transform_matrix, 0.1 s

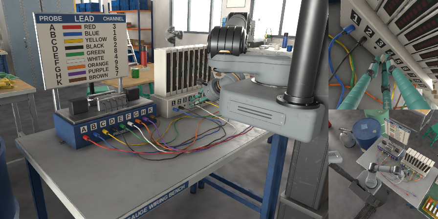R 589 -248 59, 81 -5 -59, 59 -3 81, 21. Base. Camera -257 768 480, 69 -65 -33, -69 -73 0
matrix: 0.056 0.586 0.808 0.589 0.998 -0.030 -0.047 -0.248 -0.003 0.810 -0.587 0.059; gripper: 0.021
base: 0.000 0.000 0.000

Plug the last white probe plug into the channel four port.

matrix: 0.056 0.585 0.809 0.589 0.998 -0.029 -0.048 -0.248 -0.004 0.810 -0.586 0.059; gripper: 0.033
